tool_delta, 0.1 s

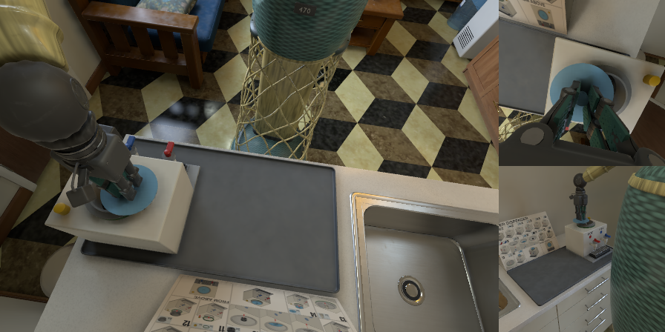R -218 446 185, 0 100 0, -98 0 18, 17. Base. Camera 708, 5 88 46, 100 -6 0

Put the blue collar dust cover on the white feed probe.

R498536500499500500483 B500500500
